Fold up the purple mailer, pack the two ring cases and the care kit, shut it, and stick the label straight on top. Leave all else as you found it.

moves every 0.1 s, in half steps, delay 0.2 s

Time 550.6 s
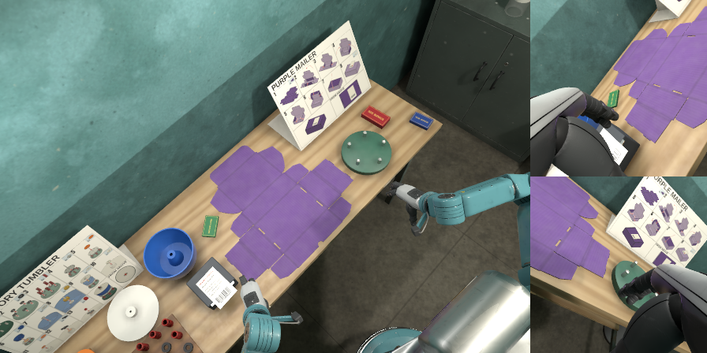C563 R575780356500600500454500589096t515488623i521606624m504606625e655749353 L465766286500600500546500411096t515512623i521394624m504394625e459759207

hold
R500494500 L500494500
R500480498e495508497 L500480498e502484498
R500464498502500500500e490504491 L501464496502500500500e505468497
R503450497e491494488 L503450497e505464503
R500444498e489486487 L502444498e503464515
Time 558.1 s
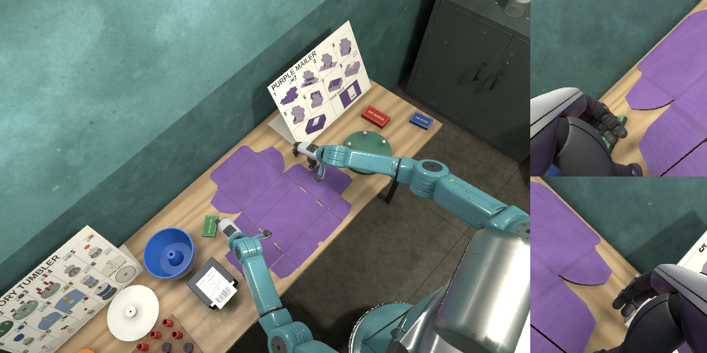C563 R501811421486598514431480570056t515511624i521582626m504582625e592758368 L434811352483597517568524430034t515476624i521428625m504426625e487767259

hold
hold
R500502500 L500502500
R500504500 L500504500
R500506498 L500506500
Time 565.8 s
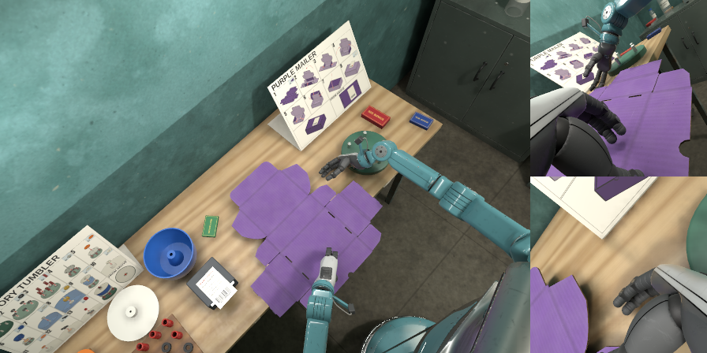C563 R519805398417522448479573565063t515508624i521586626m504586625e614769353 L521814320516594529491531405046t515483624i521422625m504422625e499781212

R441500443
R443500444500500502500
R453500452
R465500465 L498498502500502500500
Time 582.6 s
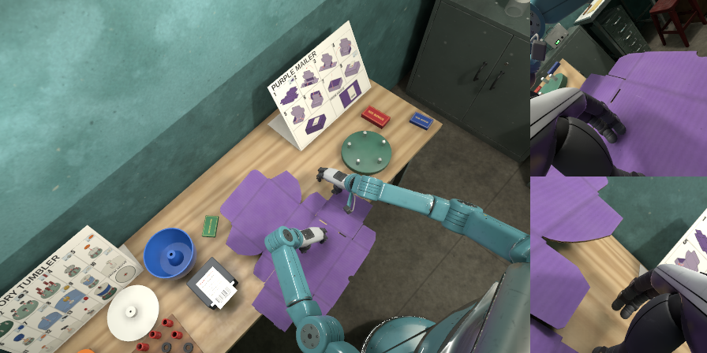C563 R524812393482597517432475569049t515515624i521580625m504579625e618779346 L506813339501600500413501450050t515487624i521422625m504422625e507754265

R508518502
Rt495488500 Lt498496500
Rt495487500 Lt498496500
L500504500i500499500m500499500
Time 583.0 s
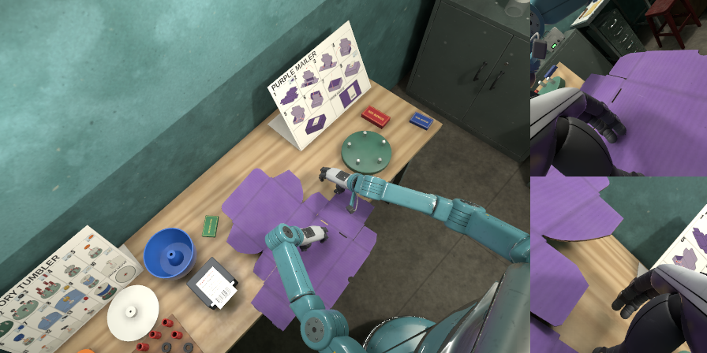C563 R524812393482597517432475569049t515515624i521580625m504579625e619779346 L506813339500600500413500451049t515486625i521422625m504422625e509753267

R503516503 L500488500
R501514504t495487500 L499472496500496500500t499499500i500497500m500498500
R501512506500502498500 L492470482502484498500t501502500i500498500
R501510506 L488478464505472497500t502503500i500498500m500498500
R502512502500500498500t496491499 L484488445507460495500t502505500i500497500m500497500
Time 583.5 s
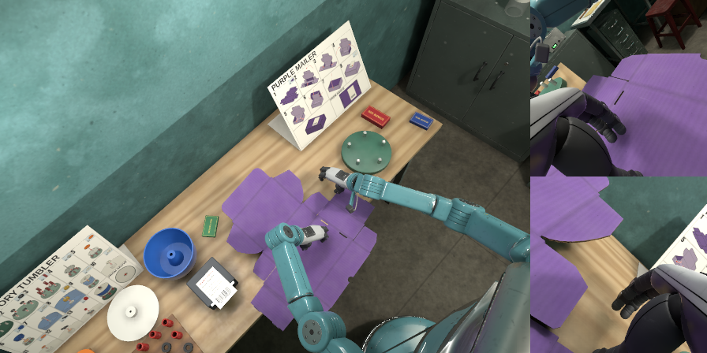C563 R523812394482597516432476570053t515511625i521580625m504579625e618779346 L506809338500600501415500447049t514484625i521420625m504420625e503755261

R504512501 L483492432507452495500t501502500i500499500m500499500
Rt497494499 L482494426507446495500t500505500i500495500m500495500
Rt498496499 L482492424508444494500t500502500i500498500m500498500
Rt498497499 L481492422510444494500t500506500i500494500m500494500e474510371
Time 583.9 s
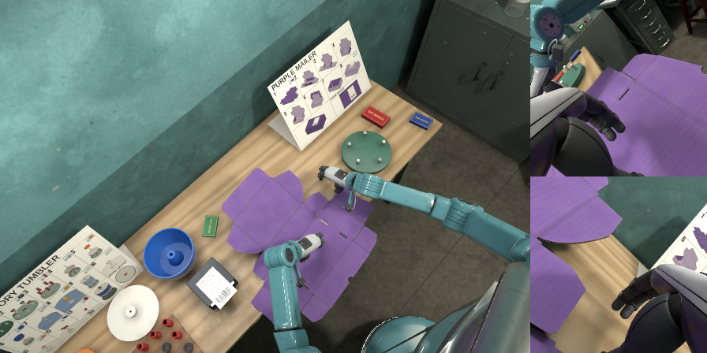C563 R523812394483597516432476570056t513509625i521580625m504579625e617778346 L502807326501600505433504426055t515488625i521418625m504418625e491764235

Rt499498500 L481492422510444494500t500502500i500499500m500498500
Rt499499500 L482492424508444494500t500507500i500494500m500494500
Rt499500500 L484494425508444494500t500503500i500498500m500498500
Rt499501500 L484500427507452495500t500506500i500495500m500495500
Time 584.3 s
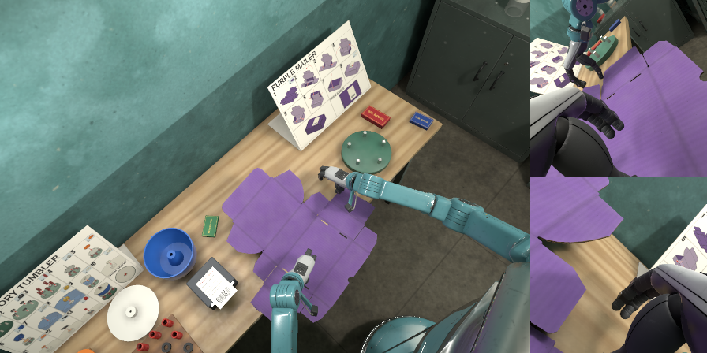C563 R523812394483597516432476570056t514509624i521580625m504579625e617778346 L497805308501599513474513404065t515493625i521413626m504413625e487765208

L485506429505464497500
R502510502t500502501 L486518435503480497500
Rt500503501 L490528444500492498500
L494538464
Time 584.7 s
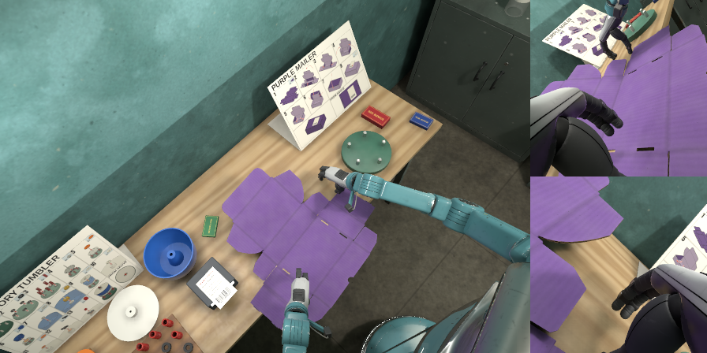C563 R523812394483597516432476570055t514510624i521580625m504579625e617778346 L494806293499598517501517402075t515498625i521408626m504408625e489763189

Rt500504500 L497542487
Rt501505500 L498532510
L499518522
R506510501t501505500 L498506528
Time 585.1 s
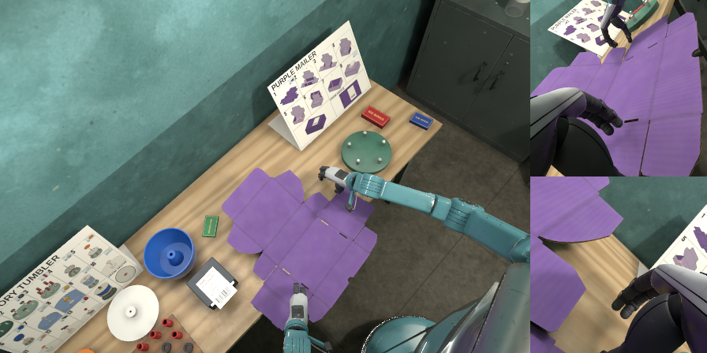C563 R523812394483597516432477570054t514511625i521580625m504579625e617778346 L493813289499599517501517401076t515499625i521408626m504408625e491764186

R510510500 L496502528
R512510501t501504500 L494500527
R512508501t500502499 L492500525
R514508501 L494500525t500499500
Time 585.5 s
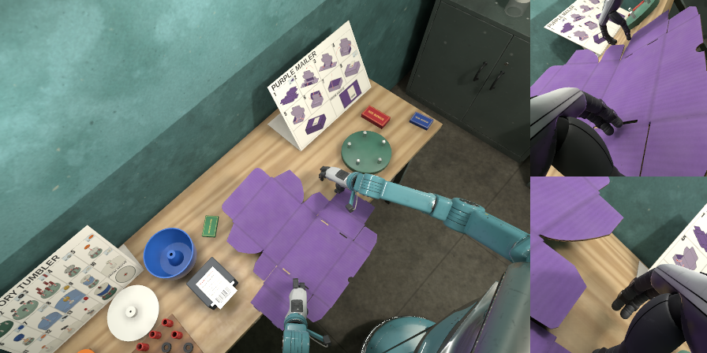C563 R525812394483597516432476569049t516516625i521580625m504579625e619779346 L493814295499599517501517401077t515500625i521408626m504408625e491767191

R514506501t498499500 L494502525
R514504501t497497500 L494500525
R513504499t498496501 L493500523t501498500
R508504500t498495501 L496500516
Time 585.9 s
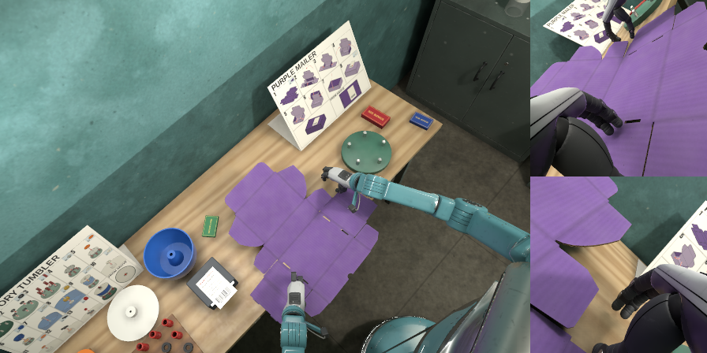C563 R527812394483597516432476570046t516519624i521580625m504579625e621780347 L491814300499599517501517401077t515500624i521408626m504408625e490768196

Rt499494501 Lt501498500
R504506501t499493500
Rt499493500
Rt499493500 Lt500499500
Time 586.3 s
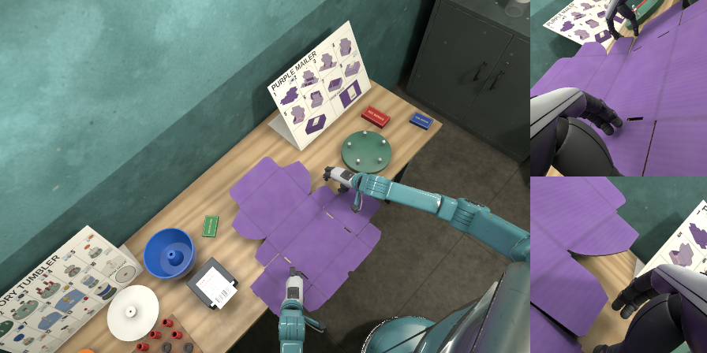C563 R528812394483597517432476569047t515517624i521580625m504579625e622780347 L491814302499599517501517401076t515499624i521408626m504408625e490769198

Rt499493500
R502502500t499494500i500499500m500499500 L500498498
R499486506 L500488490
R497472512498502502500t499495500m499500500 L501476488t500498500
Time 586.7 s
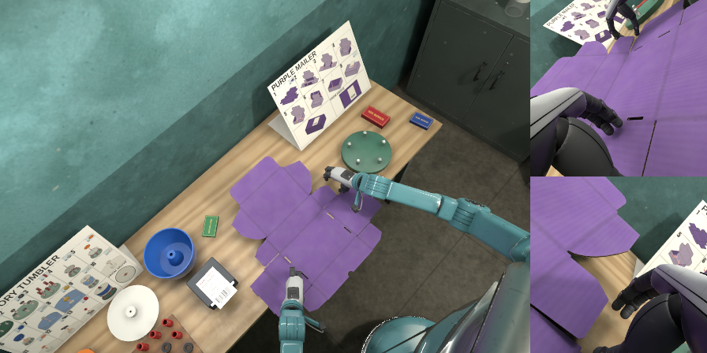C563 R528812394483597517432476570049t515515624i521580625m504579625e622780347 L491814302499599517501517401075t515498624i521408626m504408625e490769198

R496468516485508505500t501500500m500501500 L503464497500504500500t500499500
R499476514471514510500t501502500i500501500m500502500 L505462513498510502500t500498500i500503500m500503500
R498480516458522515500 L507474532496522501500t500495500i500502500m500502500
R498482516448526519500i500502500m500502500 L512490546494532501500t500499500i499500500m500501500
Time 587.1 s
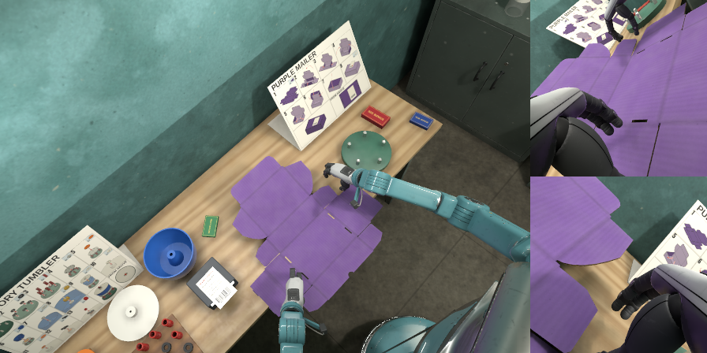C563 R528806396480598507437482575053t515511624i521579625m504580625e620777349 L491807301499599517498517401073t515497624i521409626m504409625e489766198

R498482518446528520500 L515496553491536502500t500497500i500504500m500504500
R500484518446528520500t500499500i500502500m500502500 L514498555491538502500t500492500i500505500m500503500
R500484516446528520500 L516498555493538503500t500499500i500499500m500501500
R499486514446526520500t500498500i500502500m500502500 L516498555493538503500t500496500i500502500m500504500
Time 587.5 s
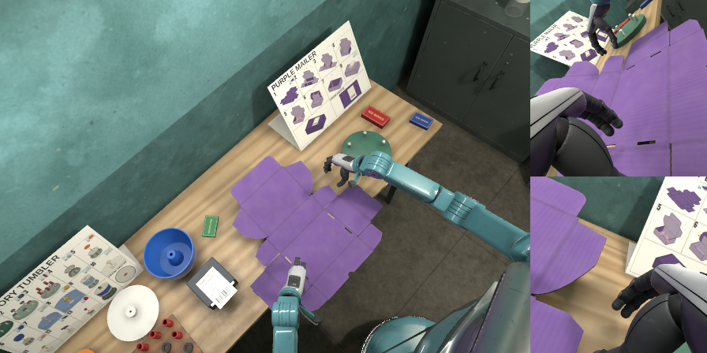C563 R527803398467592480452502588054t515512624i521581625m504581625e615774350 L494806310501599512477512403067t515494624i521412626m504412625e487765213

R501486515446526520500i500502500 L514498555493538503500t500497500i500504500m500505500
R501488515444528520500t500497500i500503500m500502500 L514504555493538503500t500496500i500508500m500505500
R501490515444528520500i500502500 L514516555491536504500t500496500i500504500m500505500
R499492512446528520500t500497500i500502500m500502500 L513524550490534506500t500496500i500505500m500505500
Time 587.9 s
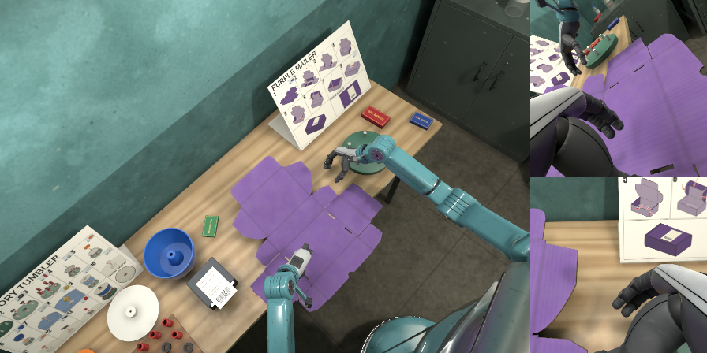C563 R526799400448572455467532589057t515511624i521583625m504583625e612770351 L497806321502600506451506413058t515489624i521416626m504416625e489763231

R500494508446528520500 L510528537493526505500t500498500i500502500m500501500
R497502503448526519500m500502500 L505530524497516503500t500489499i500509499m500503499
R490516500459524519500i500501500 L502532511t500499500i500502500m500502500
R481532494472520516500 L500526502500502502500t500491499i500507499m500505500
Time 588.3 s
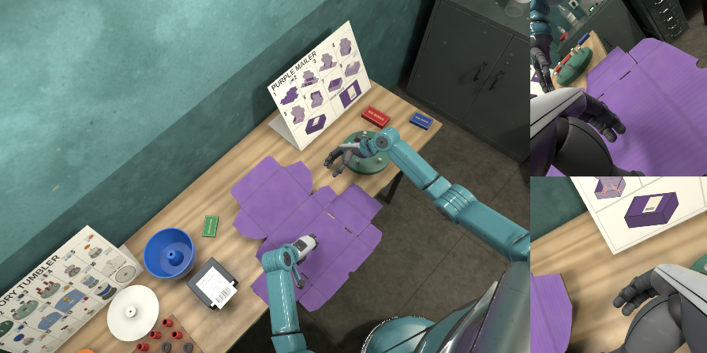C563 R525797402427538444477564573063t515508624i521585625m504585625e610768352 L500811331500600500432500426047t515483624i521422625m504421625e495761246

R471546481485516513500 L500516500t500504500i500498500m500501500
R460548468494510509500 Li500497500
R447532453 Lt499505501
R439512443 Lt499505501i500495501m500498501
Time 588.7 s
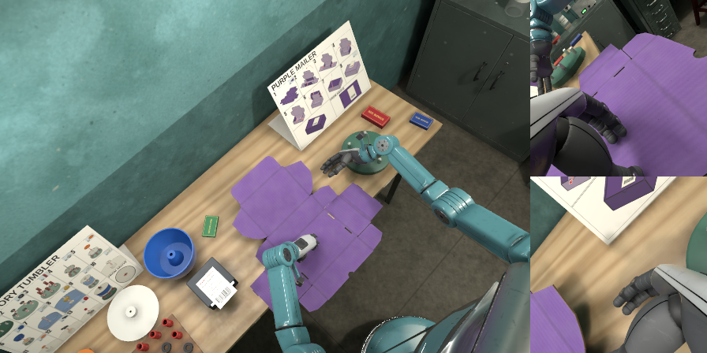C563 R520803399418523448478572566064t515508624i521586625m504586625e607772347 L500814331500600500431500427041t516480624i521426625m504424625e496762247

R438502439 Lt499506501i500494501
R442504441
R451504454 Lt499506501i500495501
R464502467 Lt499506500i500495500
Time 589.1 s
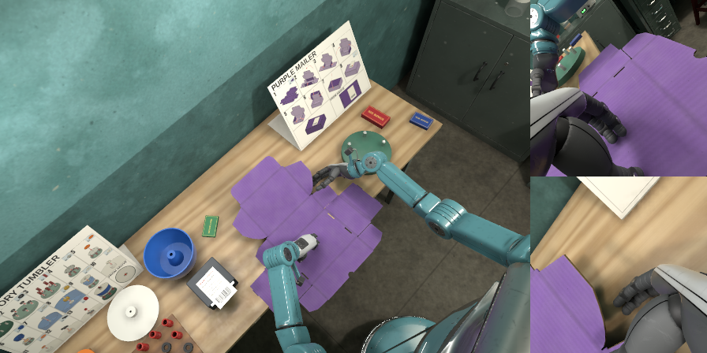C563 R508805388417522449478571566063t515508624i521586625m504586625e602775340 L500813331500600500431500427043t515481624i521425625m504423625e496762247

R481502483 Lt499506500i500495500
Lt499507500i500495500m499499500
hold
Rm499502500 Li500497501
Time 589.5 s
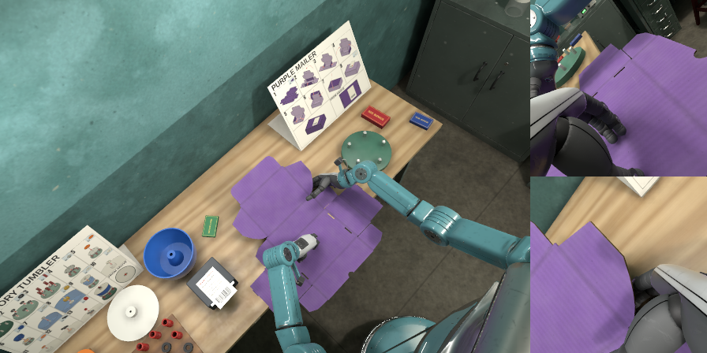C563 R502805382417522449478571567063t515508624i521586625m504585625e600775338 L500813332500600500431500427046t515484624i521422625m504423625e496762247

hold
L497518495
L497522495t500499500i500499500
Rm499502500 L497526497t501491499i500505499m501502499
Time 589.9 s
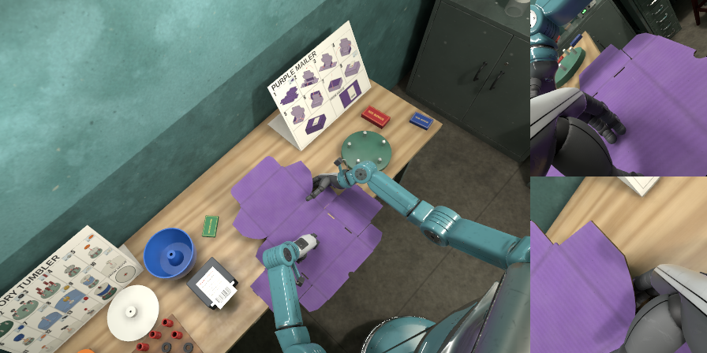C563 R502805382417522449478571567063t515508624i521586625m504586625e600775338 L500813331500600501431500427050t515487624i521422626m503422625e496762247

Lt501484498i500509499m501505499
L497528495t502478497i499513498m501506499
Lt501480497
Lt501489498i499510499m500501500
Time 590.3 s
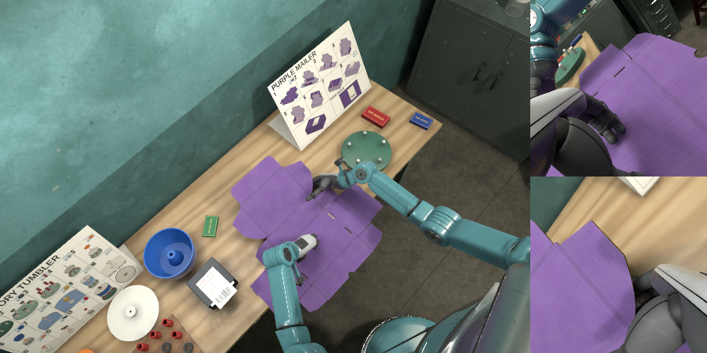C563 R502805382417522449478571567063t515508624i521586625m504586625e599775338 L500814332500600501431500427040t515479624i521423625m504426624e496762248

Lt500502501i500505500m500498501
Rm499503500 Lt499515503i501497501m500495501
L492526492t499516502i501496501m500495501
L494528492t499518502m499494501
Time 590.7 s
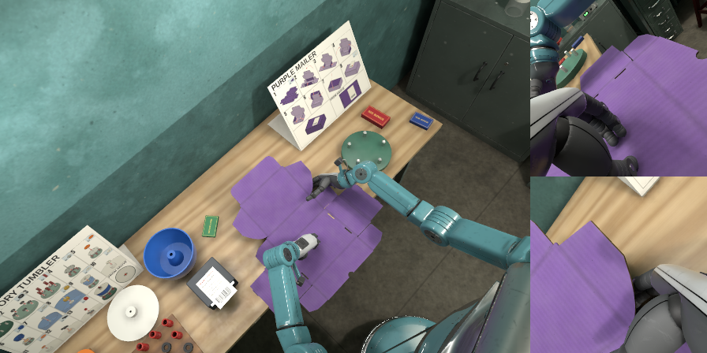C563 R502805382417522449478571566063t515508624i521586625m504586625e600775338 L501814332501600502431502427030t516470622i521425625m505426625e496762247

L494530492t499519502i500497501
R502502498503496505500t501503500i500499500m499500500 Lt499519502m499496501
R508500494508488512500t501509500i500495500m500497500 Lt498519502i500496502m500496501
R514496491512480519500t501518499i500489500m500494500 Lt498520501
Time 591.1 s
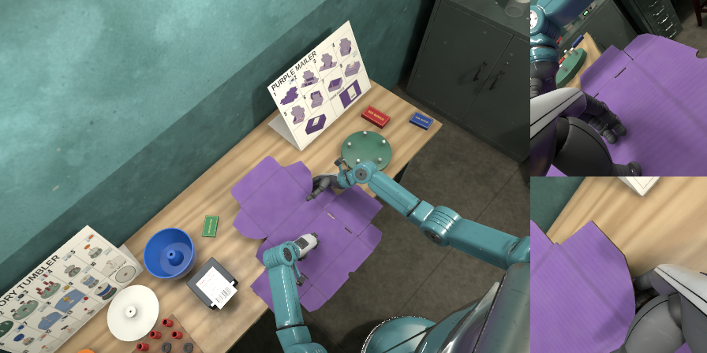C563 R503805381418521447475570567062t515509624i521585625m504586625e600776338 L501814332500600501431501427038t516477623i521425625m504423625e496762248

R517490488515474524500t502528495i500482498m501489498 Lt498519501i500495501
R522490483521468525500t502527494i500481497m501487498 Lt499516501i500494501
R526492475529464525500t499487501i500506500m500501500
R529494472539464525500i500515502m500506502 L494530490t499510500i499493500m500500501
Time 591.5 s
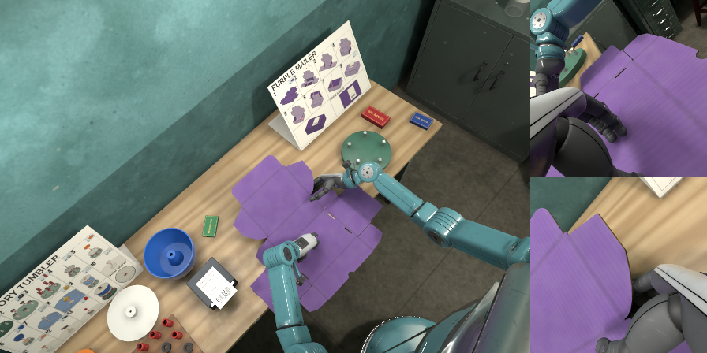C563 R508803377427516434451554568019t517537620i521567624m505574624e603778338 L500813332500600501431501427050t515487625i521425626m504420625e496762248

R527496471547466527500t498477503i500518501m500508501 Lt499509500m500501500
R525502471551468528500t500494501i500505500m500500501 Lt499507500m500502500
R520506474553470530500t500494500i500505499m500504500 Lt499504500i500494500m500503500
R516510477553474530500t500495500m500505500 Lt500503500
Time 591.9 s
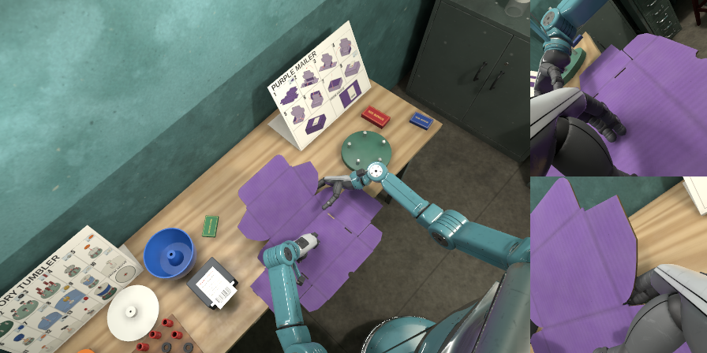C563 R513802371438526426430523567056t515513624i521588625m504581625e608782337 L501813332500600501431500427055t515490625i521422625m504420625e496762248

R513512478553476529500t500493500i500504500m500506500 Lt500501500i500496500m500504500
R509512477553480527500i500501500
R505512479552486524500t500495500i500502500m500504500 Lt500499500
R501512480550490522500t500495500m500505500 Lt500497500i500498501m500505500
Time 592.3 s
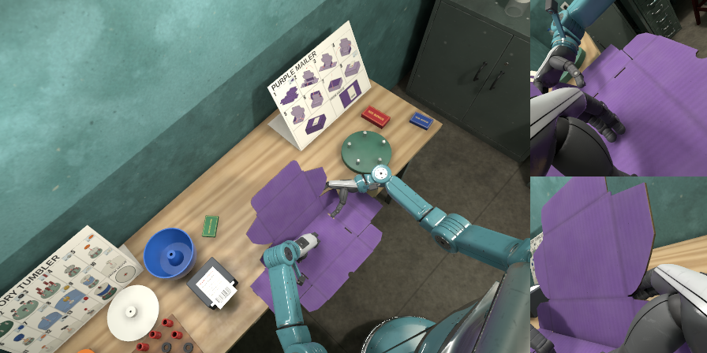C563 R517805367443542429418483555068t515507624i521593625m504587626e610785334 L501813332499600501431500427055t515490625i521420625m504420625e496762248

R500512482548490521500t500495500i500502500m500505500 Lt500496500i500499501
R501514486537492517500 Lt500495500m500506500
R498520489519496506500i501500501 Lt500495500i500501500
R494520492506498499500 Lt500494500m500499500
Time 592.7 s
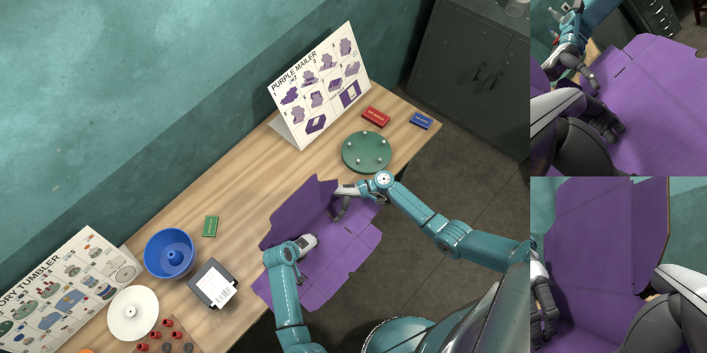C563 R518808364439555442421454540078t515501624i520596625m504592626e612788331 L500813332500600501431501427052t515489625i521419626m504426625e496762247

Ri501497501 Lt500493500i500503500m500497500
Ri501496501 Lt500493500
Lt500492499i501505500m500497500
Rt497498500i501496501 Lt500491499i501506500
